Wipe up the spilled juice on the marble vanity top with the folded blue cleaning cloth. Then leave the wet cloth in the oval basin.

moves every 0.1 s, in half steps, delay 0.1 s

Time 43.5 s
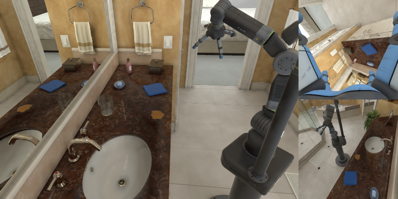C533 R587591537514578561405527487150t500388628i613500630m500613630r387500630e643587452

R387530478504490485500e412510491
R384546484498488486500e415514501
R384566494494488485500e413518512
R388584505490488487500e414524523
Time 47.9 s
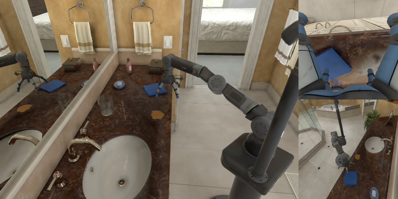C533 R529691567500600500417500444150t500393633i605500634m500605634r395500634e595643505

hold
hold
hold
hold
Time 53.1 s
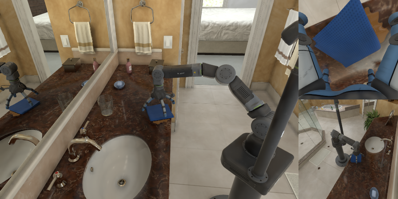C533 R510691518500600500406500467150t500393633i607500633m500607633r394500634e597622493

R501514498500506500500t500507506i495500504m500495504r505500504
R501528498500512500500
R504538498500516500500t500508505i495500503m500495503
R504538498500514500500t500508505i498500501m500498501r504500502
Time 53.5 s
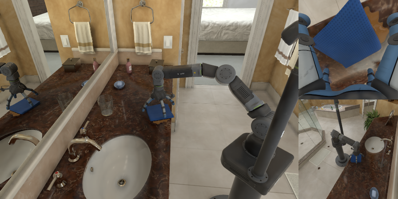C533 R510693518500600500405500470150t500399638i603500636m500603636r397500636e598622493

R503526500500510500500t500507505i495500503m500495503r507500505
Rt500504503i494500504m500494504
Rt500504502
Rt500504502i495500504m500495504r507500504
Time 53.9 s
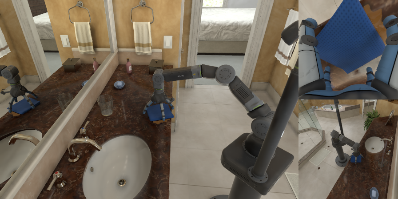C533 R510697518500600500403500475150t500406642i598500639m500598639r403500641e598622494

Ri495500503m500495503r507500504
Ri495500503m500495503r507500503
Rt500502501i494500503m500494503r506500503
Rt500502501i495500503m500495503r505500503
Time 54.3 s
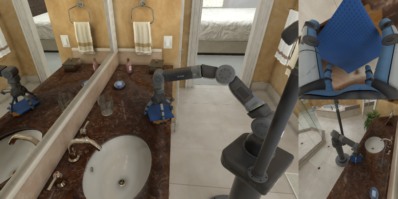C533 R510697518500600500403500476150t500409644i593500642m500593642r409500644e598622494

Rt500502502i501500500m500496503r499500500
Rt500502501m500496502
Rt500498499i501500499m500495502
Rm500494501
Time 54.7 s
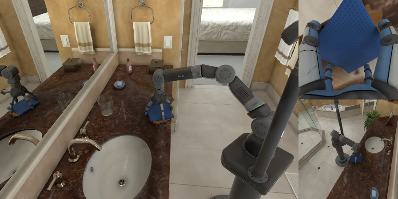C533 R510697518500600500403500475150t500411645i593500643m500588646r410500645e598622494

Rt500500499i497500501m500501500r503500501
Rt500505502i492500504m500496502r508500503
R500492497500498500500t500509504i487500506m500491504r514500505
R500478497500492500500t500511504i483500506m500486504r517500505
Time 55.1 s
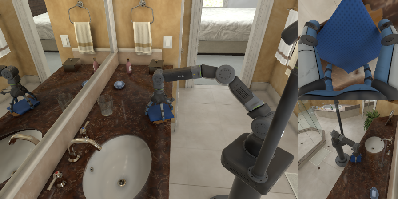C533 R510697518500600500403500475150t500410644i592500643m500586646r411500645e598622494

R501458493500484500500r516500505
R500438490500476500500i485499505
R500432484500468500500i487499505
R499440482500462500500m500487504
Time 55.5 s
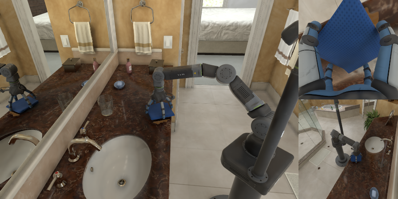C533 R510691517500600500406500467150t500412645i590500644m500584647r413500646e598620492

R502458478500458500500m500488504
R502476476500454500500
R502490476500454500500
R500498474500452500500e508500506
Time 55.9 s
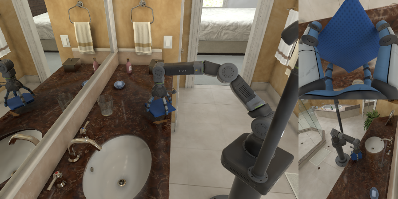C533 R510684513500600500416500446150t500413646i589500645m500583647r414500646e600618491

R502500476500454500500
R502500476500454500500
R501500473500454500500
R500500474500452500500
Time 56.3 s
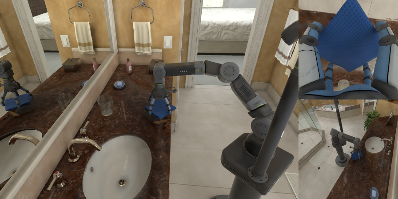C533 R511684509500600500433500426150t500414646i588500645m500582648r415500647e601618492

R501502473500452500500r512498504
R500502474500452500500
R502508476500454500500
R500514474500454500500
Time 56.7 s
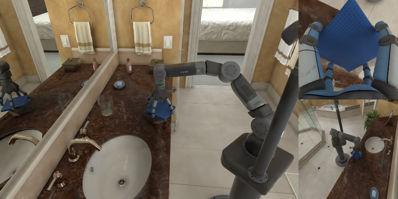C533 R511684505500600500455500411150t500414646i587500646m500581648r417499647e602618493

R502522476500456500500
R503528474500456500500i491500503r510499503
R502530478500462500500
R501528483500470500500
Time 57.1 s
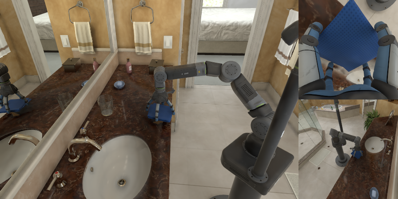C533 R511687502500600500475500403150t500415646i586500646m500580649r417499648e602618493

R500520487500480500500
hold
hold
hold
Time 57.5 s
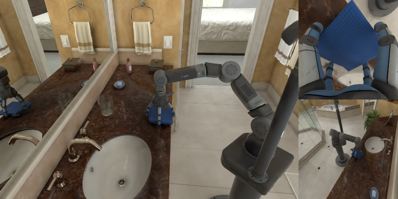C533 R511691499500600500489500401148t500415646i586500646m500580649r418499648e602619494

hold
R500518497
R499534492
R499544482t500506502i493499502
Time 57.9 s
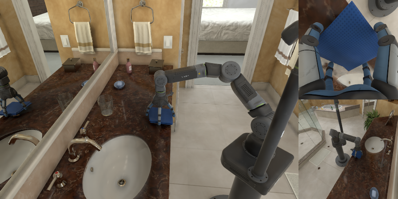C533 R511692499500600500489500401147t500416647i585500646m500579649r419499648e602619494

R497540472
R494526459i494499502
R494514457
R497508482
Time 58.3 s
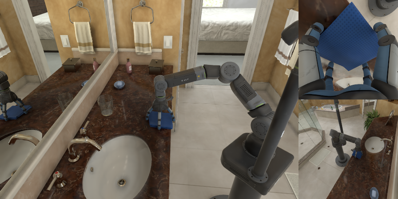C533 R511697495500600500489500401146t500416647i585499646m500578649r419499648e601619494

R501508518
R504508552
R508508576500500500500
R508506586i493499502r507499502
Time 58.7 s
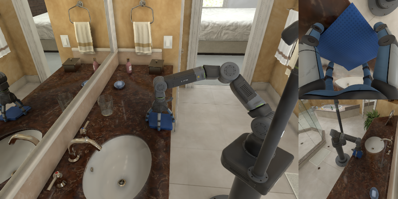C533 R510697496500600500489500401145t500417647i585500646m500578649r419499648e601620495

R510506590
R507506590
R499506587i495499502m500493502
R479506568
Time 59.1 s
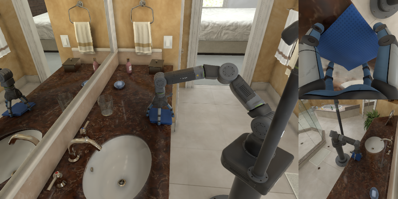C533 R511697510500600500490500401145t500417647i584500646m500578649r420499648e601624498

R460506540
R455506495i494499502
R464506456
R478508426t501505502m499495501
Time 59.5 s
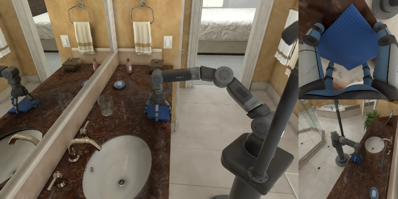C533 R506697515500600500489500401143t500417647i585499646m501577650r420499648e595629497

R486508412t501505502
R492508408t501505502
R491508406t501506502m499497501
R493508404t501506502
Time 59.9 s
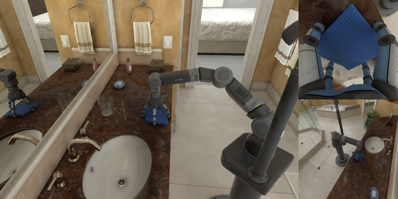C533 R504697504499600500489500401142t500417647i584499646m501575650r420498648e595626494

R494504405t501506502
R500492408499500507500t501505502
R506474410499500517500t501505502
R505452414497500529500t501505501
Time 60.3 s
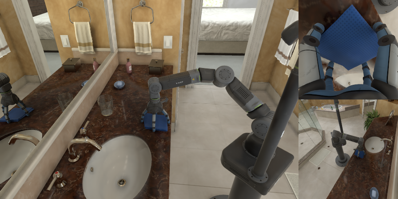C533 R503697488498600500489500401142t500418648i584499647m500576650r421499649e596621490

R494438418497500536500t501505501m499496501e562440491
R463438421497500536500t501505501
R430444421496500533500t501504501
R403454422496500530500t501504501
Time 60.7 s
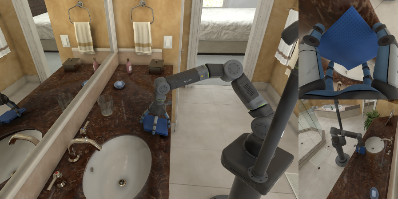C533 R500688475480598499490497401141t500419648i583500647m500576650r421499649e602613488

R389460424496500527500t501504501
R386464428497500526500t501504501
R390468432498500524500t501504501
R407474443499500520500t501504501
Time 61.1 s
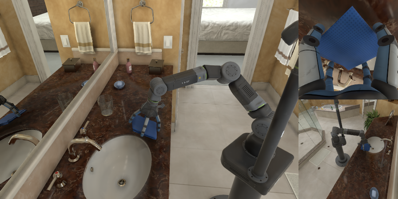C533 R483681462466594497491493401141t500419648i583500647m500576650r421499649e592617482

R428480455499500514500t501504501
R454486474500500510500t501504501m500495501r505499501
Rt501504501
Rt501504501
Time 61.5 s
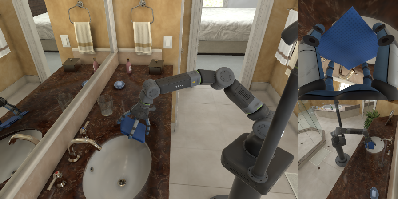C533 R471678455459591496491492401140t500419648i583500647m500576650r421499649e587620477

Rt501504501
Rt501504501m500497501
Rt501504501
R496508492t501504501
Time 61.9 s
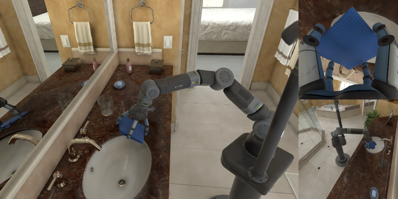C533 R471678455458591496491492401140t500419648i583500647m500575650r421499648e587620477

R489524478t501503501m499496501
R480544458t501503501
R471564441t501505502i490499503m499493501r508500502
R465578426t501511502i488499503m500489500r511500501
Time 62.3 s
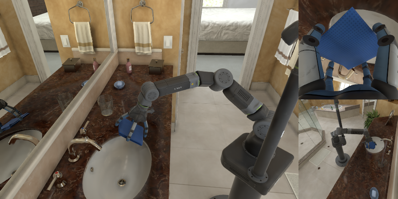C533 R469682451458591496491492401140t500419648i583500647m500575650r421499649e583622475

R462586420t501511502
R463588421t501510502
R463586424t501509502m500491502
R467584430t501508501r511499502
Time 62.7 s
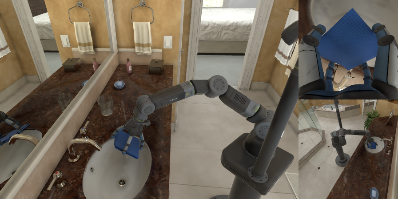C533 R463695439458591496491492401136t500421648i582500647m500574649r422499648e575630468

R469580434t501508501
R472576439t501508501
R476574444t501508502m500490501
R477572448t501507502
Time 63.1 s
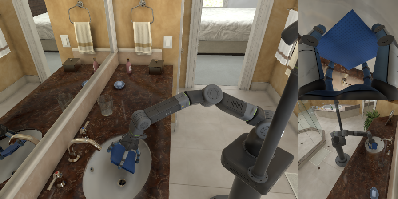C533 R458708428458591496491492401136t500422648i581500647m500574649r423499648e569639460

R480570455t501507502
R480566461t501507501m499492501
R483564463t501507501
R487560469t501507502i490499503
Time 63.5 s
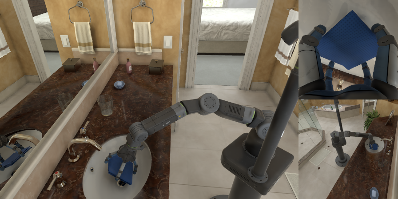C533 R455719421458591496491492401134t500422648i581499647m500572649r424499648e565647454

R489552473t501507502m500493502
R492538481t501507502
R494522488t501507501
Rt501507501m500492501r509500502
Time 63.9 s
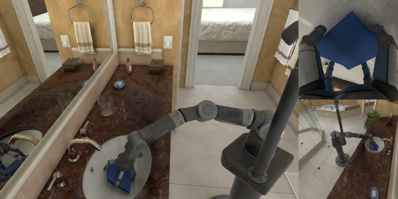C533 R453727417458591496491492401134t500422648i580500648m500572649r424499648e564652450

Rt501506501
Rt501506501m499492501
Rt502506501
Rt501505501i493499502m499495501r507500502
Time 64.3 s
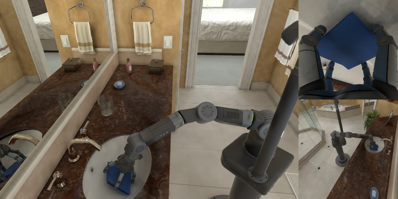C533 R453728417458591496491492401133t500423648i580500648m500572649r425499648e564653450

R500502500t500501501i498500501m500498501r502500501
Rt500499500i501500500m500501500r499500500
Rt500498500i502500500m500501500r498500500
Rt500498500i502500500m500502500r498500500
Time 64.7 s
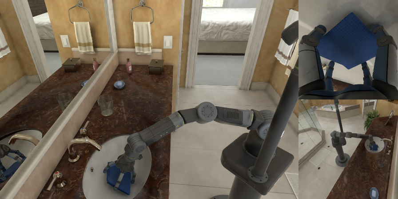C533 R453728417458591496491492401135t500422648i581500648m501573649r424499648e564653450

R500498500t500497500i502500499m500503500r497500500
R500494500t500493499i506500497m500507499r494500499
R500484500t500488496i513500493m500515496r488501496
R500472503t500484492i521500487m500520491r483501492
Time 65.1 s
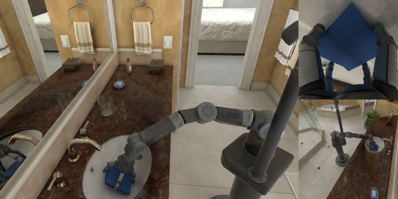C533 R453728417458591496491492401145t500416647i585500646m500578649r419499648e564652450

R506454512i515500490m500517491r485501492
R511438524i507500495m500511493
R517424542t500497498i499500501
R523416557t500499499
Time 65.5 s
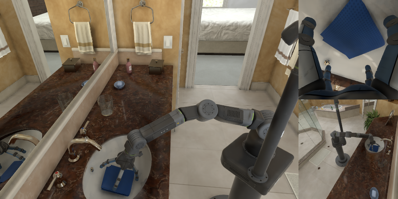C533 R454720419458591496491492401150t500402640i601500637m500596640r403500640e566646454

R526410573
R528404579
R530398581
R534394579
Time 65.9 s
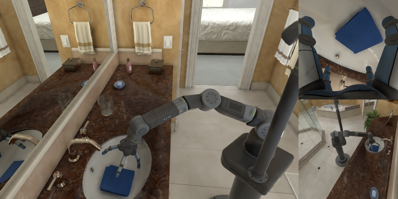C533 R458706430457590496491492401150t500401639i599500639m500598639r402500639e571636463

R541392574m500501500
R547390569
R552390563
R553392558
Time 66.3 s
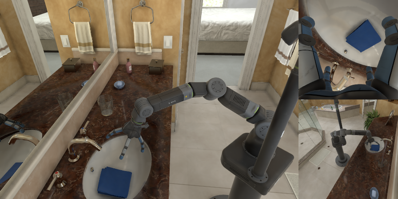C533 R463691440457590496491492401150t500401639i599500639m500598639r402500639e577628469

R549404550
R543418542
R535438530
R525456523
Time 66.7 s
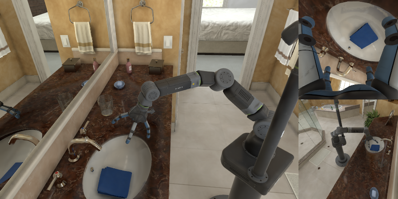C533 R472673450457590496491492401150t500401639i599500639m500599639r402500639e588617475

R516474513
hold
hold
hold
